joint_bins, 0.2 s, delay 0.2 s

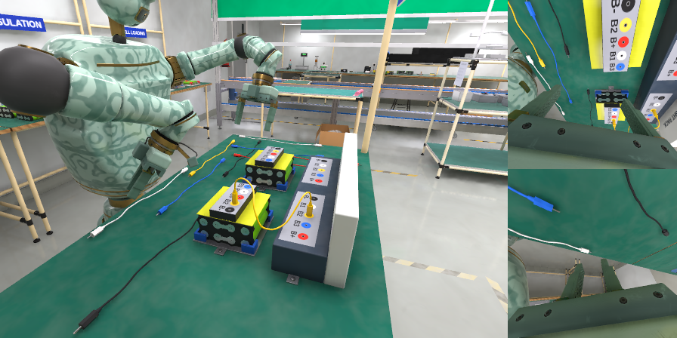R joints 113 41 -117 128 152 -124 81, 297 -252 118, -43 -44 -79, 71 -70 0, 32. L joints 124 37 -110 102 148 -80 150, 475 104 211, -12 -34 -93, 95 -32 -1, 110. Torso joints 266. Base. Camera 752 -695 431, -29 86 -41, 95 32 1

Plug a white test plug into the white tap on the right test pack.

114 126 116 144 113 125 141 74 128 128 128 128 128 128 128 255 128 128 128 128
